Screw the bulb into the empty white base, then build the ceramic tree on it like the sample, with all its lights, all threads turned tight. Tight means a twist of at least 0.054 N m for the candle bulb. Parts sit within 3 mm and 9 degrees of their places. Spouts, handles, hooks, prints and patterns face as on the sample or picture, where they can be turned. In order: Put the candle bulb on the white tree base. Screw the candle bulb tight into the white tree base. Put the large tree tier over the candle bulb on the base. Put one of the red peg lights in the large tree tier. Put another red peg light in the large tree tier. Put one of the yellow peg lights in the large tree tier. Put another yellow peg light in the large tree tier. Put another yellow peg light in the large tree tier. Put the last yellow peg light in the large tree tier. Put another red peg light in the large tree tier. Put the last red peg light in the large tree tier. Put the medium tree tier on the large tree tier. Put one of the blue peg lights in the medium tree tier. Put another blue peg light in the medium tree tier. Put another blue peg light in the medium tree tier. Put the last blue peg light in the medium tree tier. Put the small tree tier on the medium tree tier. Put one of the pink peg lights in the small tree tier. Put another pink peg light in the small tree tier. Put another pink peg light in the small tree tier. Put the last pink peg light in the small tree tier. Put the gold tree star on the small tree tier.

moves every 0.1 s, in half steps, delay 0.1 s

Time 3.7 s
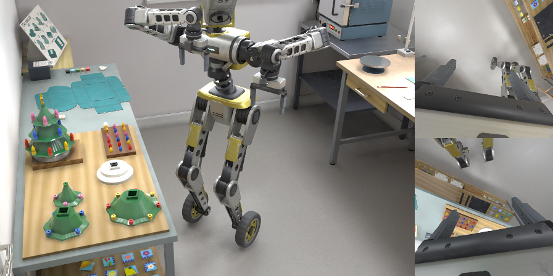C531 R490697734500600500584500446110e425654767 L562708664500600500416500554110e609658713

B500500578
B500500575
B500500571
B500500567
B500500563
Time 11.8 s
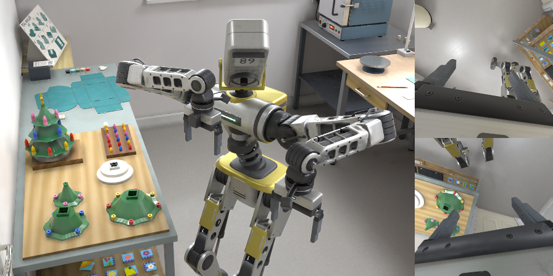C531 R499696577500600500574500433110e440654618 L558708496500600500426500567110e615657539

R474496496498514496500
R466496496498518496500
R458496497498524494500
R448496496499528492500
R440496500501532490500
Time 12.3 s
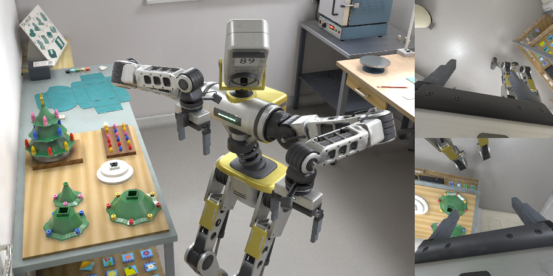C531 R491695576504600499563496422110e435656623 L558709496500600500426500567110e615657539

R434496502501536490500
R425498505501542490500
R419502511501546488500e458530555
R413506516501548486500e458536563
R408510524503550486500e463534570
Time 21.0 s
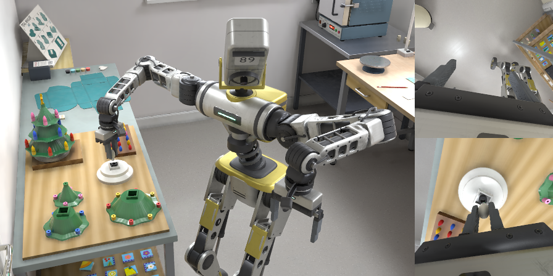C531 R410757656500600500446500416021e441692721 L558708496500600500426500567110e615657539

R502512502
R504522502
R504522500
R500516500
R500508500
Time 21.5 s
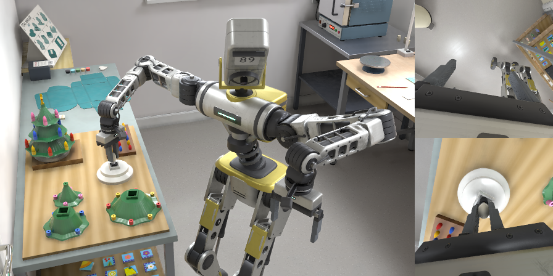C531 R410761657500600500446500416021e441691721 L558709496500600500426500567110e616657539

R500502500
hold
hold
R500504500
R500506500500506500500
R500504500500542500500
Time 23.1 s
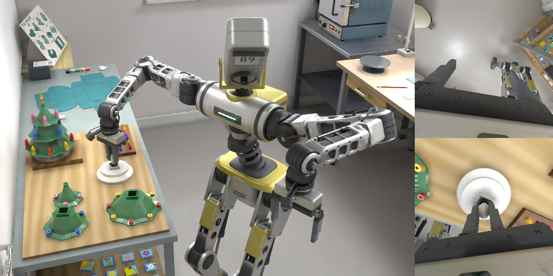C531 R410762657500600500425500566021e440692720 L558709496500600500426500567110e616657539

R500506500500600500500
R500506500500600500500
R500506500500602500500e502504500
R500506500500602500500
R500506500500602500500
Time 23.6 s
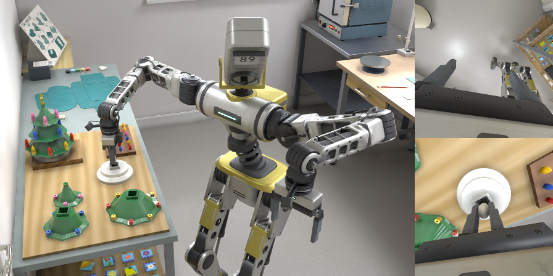C531 R410762657500600500509500600021e440692720 L558708496500600500426500567110e616657539

R500506500500602500500
R500506500500602500500e502506500
R500506498500602500500
R500506498500602500500
R500506498500600500500
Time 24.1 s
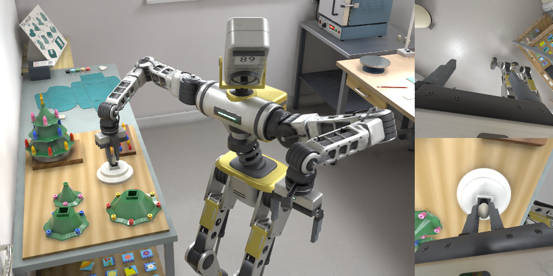C531 R410763657500600500586500551021e440693721 L558709496500600500426500567110e616657539

R500506498500594500510
R500506498500560500500
R500506498500522500500
hold
hold
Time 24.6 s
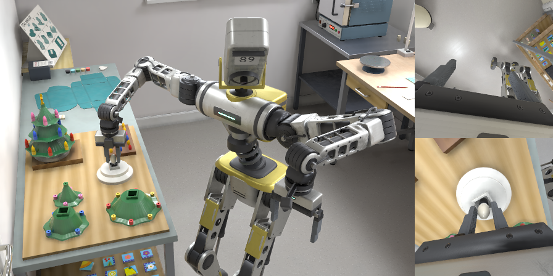C531 R410763656500600500600500499031e440692720 L558708496500600500426500567110e616657539

hold
hold
hold
R500500502
R502500502
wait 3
R500500500500456500500e500506498
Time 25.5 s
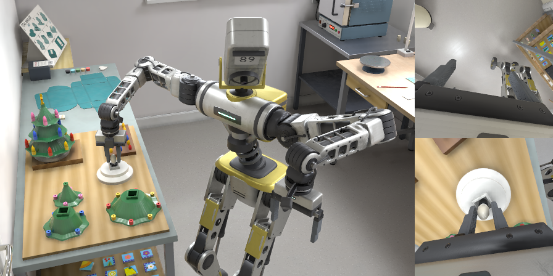C531 R411763657500600500600500499031e440692721 L558708496500600500426500567110e616657539

R500500500500412500500
R498498500500396500500
R500498500500394500500
R500500500500394500500
R500500500500394500500e500502498
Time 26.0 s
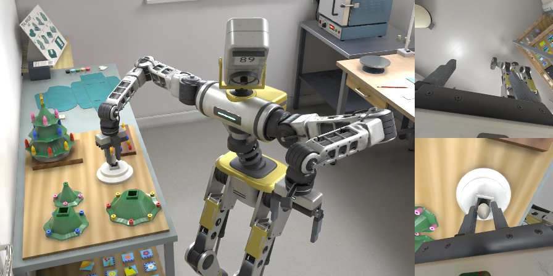C531 R410763657500600500569500572031e440692721 L558708496500600500426500567110e616657539

R500500500500396500500
R500500500500396500500
R500500500500394500500
R500500500500394500500e502504500
R500500500500394500500
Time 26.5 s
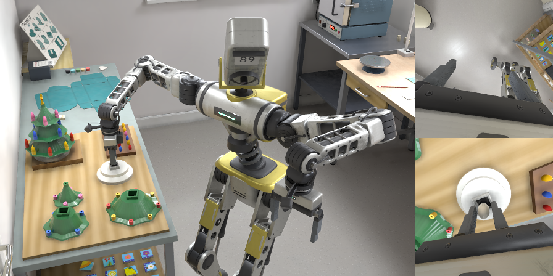C531 R410763657500600500477500597031e440691720 L558709496500600500426500567110e616657539

R500500500500394500500
R500500500500394500500
R500498500500396500500
R500498500500396500500e504502502
R500500500500394500500
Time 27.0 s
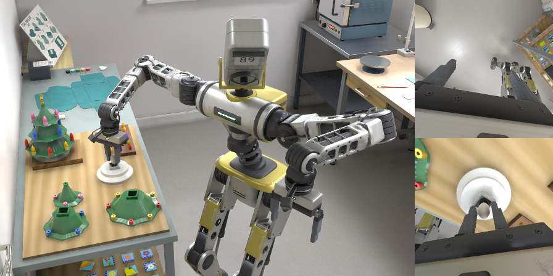C531 R410763657500600500406500534031e440691720 L558708496500600500426500567110e616657539

R500500500500394500500
R500500500500394498500
R500500500500394498500e502502500
R500500500500396500500
R500500500500396500500
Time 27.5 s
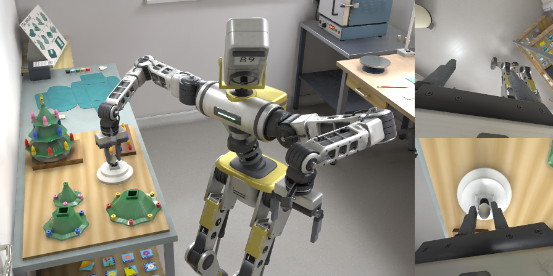C531 R410763657500600500420500440031e440691720 L558708496500600500426500567110e616657539

R500500500500394500500
R500500500500394500500e504502502
R500500500500394500500
R500498500500394500500
R500500500500394500500
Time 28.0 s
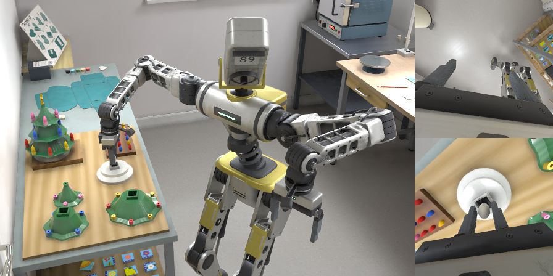C531 R410763657500600500507500400031e440691721 L558708496500600500426500567110e616657539

R500500500500396500500
R500500500500402500500e502504498
R500498500500438500500
R500500500500478500500
R500500500
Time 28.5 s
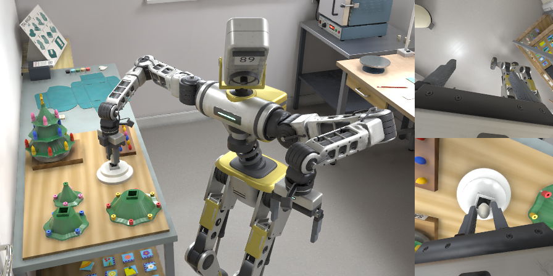C531 R410762657500600500574500433031e440691721 L558709496500600500426500567110e616657539

R500500500500500500469
hold
hold
hold
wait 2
R500500500500544500500
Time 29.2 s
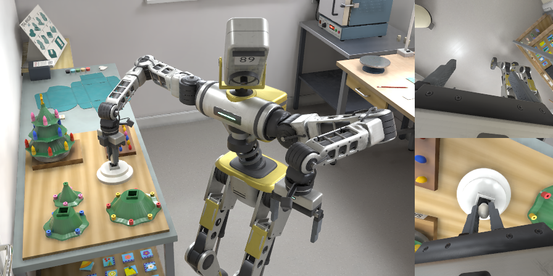C531 R410763657500600500575500433021e440691721 L558709496500600500426500567110e616657539

R500500500500590500500
R500500500500604500500
R500500500500604500500e502502500
R500500500500606500500
R500500500500606500500
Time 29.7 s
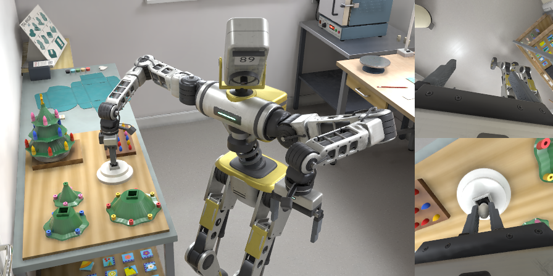C531 R410763657500600500502500400021e440691721 L558708496500600500426500567110e616657539

R500502502500606500500e502502500
R500502502500606500500
R500502502500606500500
R500502502500606500500e500502498
R500502502500606500500
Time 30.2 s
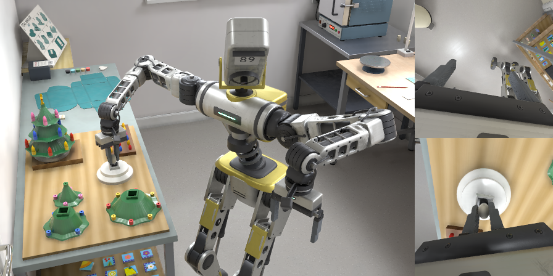C531 R410763657500600500417500444021e440691721 L558709496500600500426500567110e616657539

R500502502500606500500
R500502502500606500500e502506498
R502502502500606500500
R502502502500604500500
R502502502500604500500
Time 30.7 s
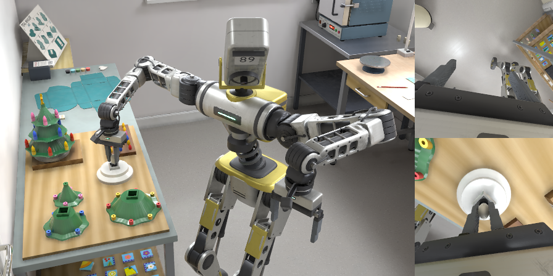C531 R410763657500600500408500539021e440692721 L558709496500600500426500567110e616657539

R502502502500606500500
R502502502500606500500e504504502
R502502502500606500500
R502502502500606500500
R502502502500606500500
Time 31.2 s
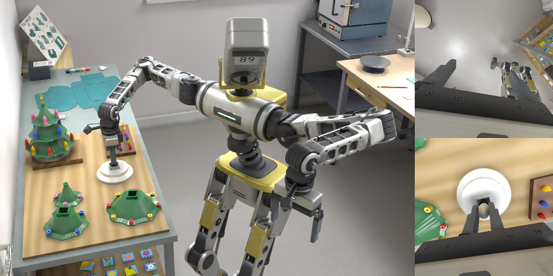C531 R410763657500600500482500598021e440692721 L558709496500600500426500567110e616657539

R502502500500606500500e504506502
R502502500500606500500
R502502500500604500500
R502502500500604500500
R502502500500606500500
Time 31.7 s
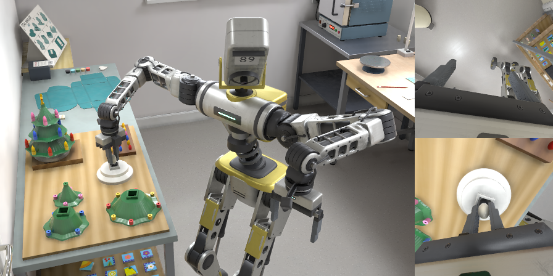C531 R410763657500600500573500569021e440692721 L558709496500600500426500567110e616657539

R502502500500606500500e502506500
R502502500500598500510
R502502500500562500500
hold
hold
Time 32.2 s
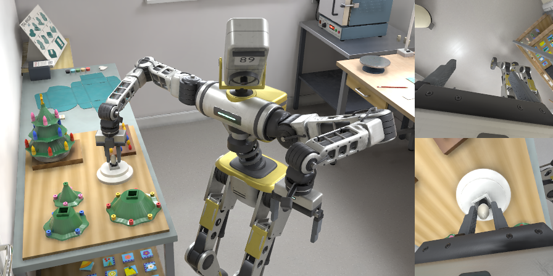C531 R411763657500600500600500498031e440693721 L558709496500600500426500567110e616657539

hold
hold
R498500500500456500500
R500500500500412500500
R500500500500396500500
R500500500500394500500e500502498
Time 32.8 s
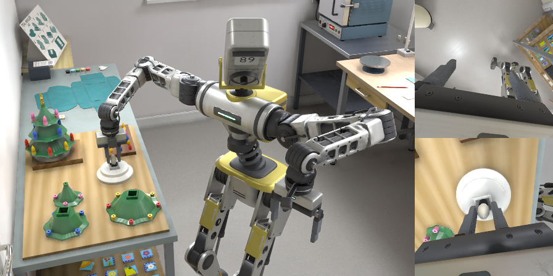C531 R411763657500600500592500540031e440692721 L558708496500600500426500567110e616657539

R500500500500394500500
R500500500500396500500
R500500500500396500500
R500500500500394500500e502502500
R500500500500394500500
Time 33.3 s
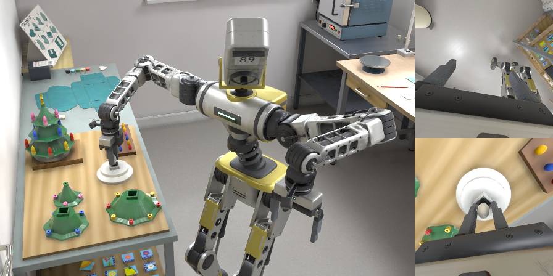C531 R410763657500600500517500599031e440692720 L558709496500600500426500567110e616657539

R500500500500394500500
R500500500500394500500
R500500500500394500500e502504500
R500500500500394500500
R500500500500396500500
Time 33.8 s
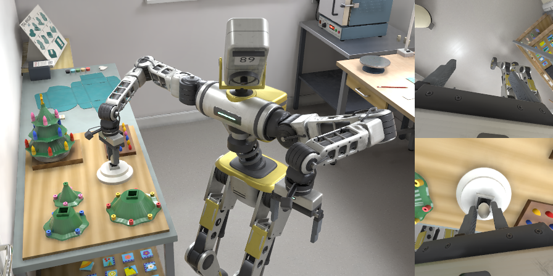C531 R410763657500600500426500568031e440692721 L558709496500600500426500567110e616657539

R500500500500396500500
R500500500500394500500
R500500500500394500500e502504498
R500500500500394500500
R500500500500394500500
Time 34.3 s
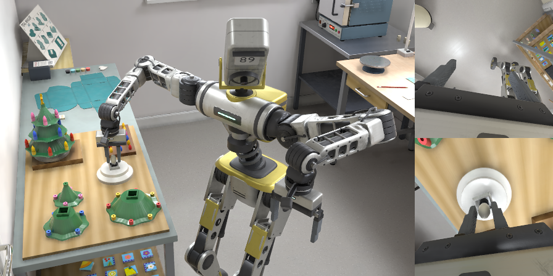C531 R410763657500600500403500475031e440691721 L558708496500600500426500567110e616657539

R500500500500396498500
R500500500500396498500
R500500500500394500500e502504498
R500500500500394500500
R500498500500394500500
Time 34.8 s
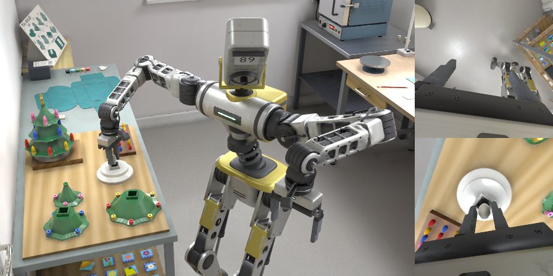C531 R410763657500600500468500405031e440691720 L558708496500600500426500567110e616657539

R500500500500394500500
R500500500500394500500
R500500500500396500500e502504498
R500500500500402500500
R500500500500438500500
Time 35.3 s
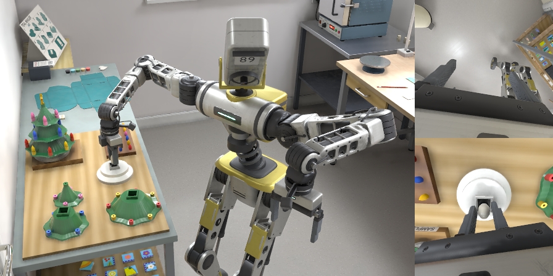C531 R410763657500600500561500421031e440691720 L558709496500600500426500567110e616657539

R500500500500478500500
hold
R500500500500500500469
hold
hold
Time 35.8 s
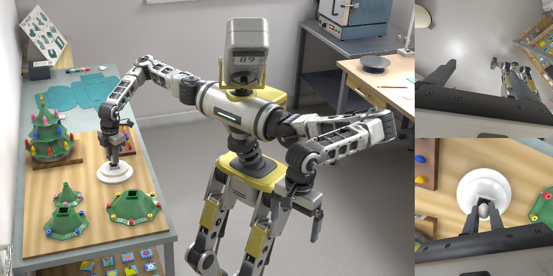C531 R410763657500600500575500434021e440691720 L558709496500600500426500567110e616657539

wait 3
R500500500500546500500
R500502500500590500500
R500502500500604500500
R500502500500604500500e504506500
R500502500500606500500
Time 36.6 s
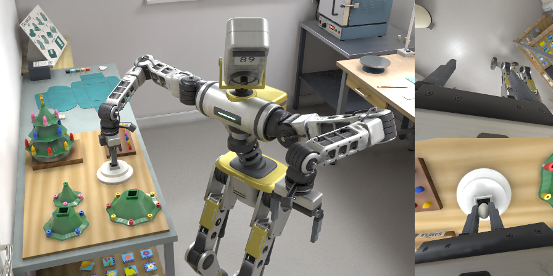C531 R410763657500600500531500405021e440690720 L558709496500600500426500567110e616657539

R500502500500606500500
R500502502500606500500
R500502502500606500500
R500502502500606500500e504506500
R500502502500604500500
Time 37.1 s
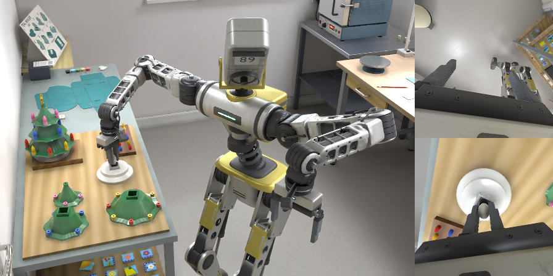C531 R410763657500600500437500422021e440691720 L558709496500600500426500567110e616657539

R500502502500604500500
R500502502500606500500
R500502502500606500500
R502502502500606500500e504508500
R502502502500606500500
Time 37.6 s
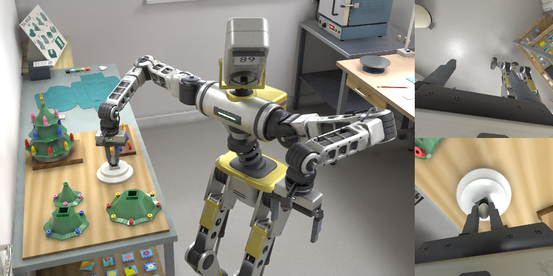C531 R410763657500600500400500510021e440691720 L558709496500600500426500567110e616657539

R502502502500606500500
R502502502500606500500
R502502502500606500500
R502502502500604500500
R502502502500604500500e504508500
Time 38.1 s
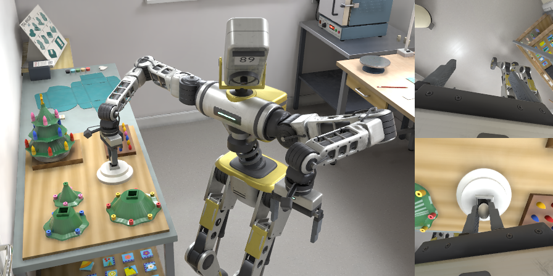C531 R410764657500600500454500589021e440692720 L558709496500600500426500567110e616657539

R502502502500606500500
R502502500500606500500
R502502500500606500500
R502502500500606500500
R502502500500606500500
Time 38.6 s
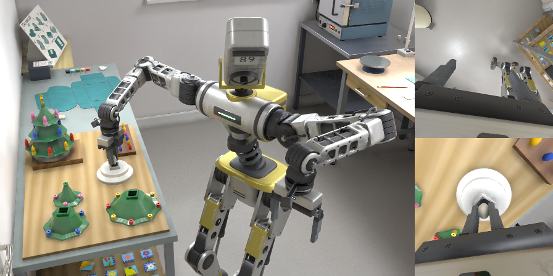C531 R410764657500600500549500587021e440692721 L558709496500600500426500567110e616657539

R502502500500604500500e502506500
R502502500500604500500
R502502500500598500510
R502502500500562500500
R500500498500522500500
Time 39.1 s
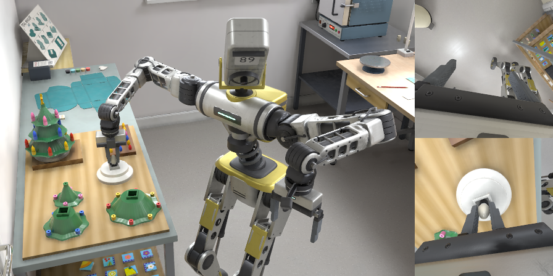C531 R411764657500600500600500508031e440692721 L558709496500600500426500567110e616657539

hold
R498500500
hold
hold
hold
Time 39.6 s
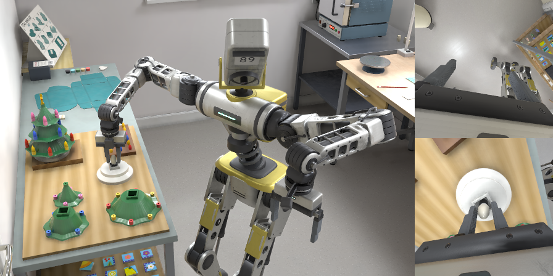C531 R410764657500600500600500499031e440692720 L558708496500600500426500567110e616657539

R500500500500456500500
R500500500500412500500e502504500
R500500500500396500500
R500500500500394500500
R500500500500394500500
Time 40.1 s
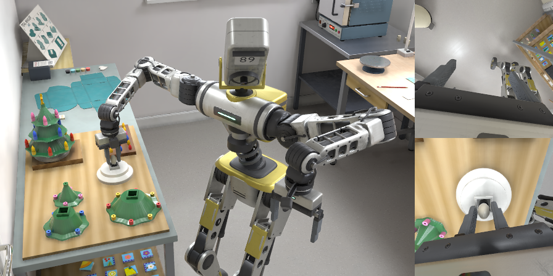C531 R410764657500600500582500557031e440693720 L558708496500600500426500567110e616657539

R500500500500394500500
R500500500500396500500e504504502
R500500500500396500500
R500500500500394500500
R500500500500394500500
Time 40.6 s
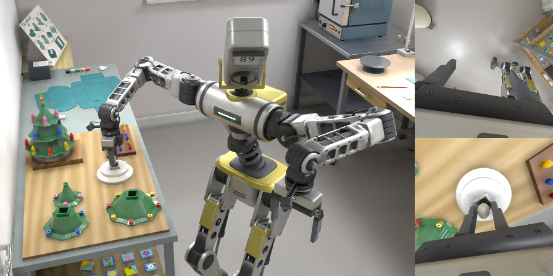C531 R410764657500600500497500600031e440692720 L558708496500600500426500567110e616657539

R500500500500394500500
R500500500500394500500e502502500
R500500500500394500500
R500500500500396500500
R500500500500396500500
